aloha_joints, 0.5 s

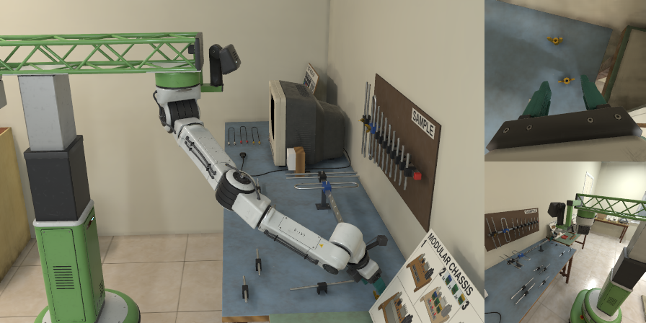R joints 64 69 -106 41 -58 47 -69, 915 -323 56, 47 27 -84, 50 -87 0, 56. Torso joints 476. Base. Camera 540 -1680 978, -1 93 -36, 100 0 -2
[1.123, 1.207, -1.845, 0.720, -1.019, 0.821, -1.212, 0.60, 0.476, 0.000, 0.000, 0.000]

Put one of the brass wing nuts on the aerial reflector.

[1.060, 1.164, -1.821, 0.604, -0.989, 0.831, -1.289, 0.60, 0.476, 0.000, 0.000, 0.000]
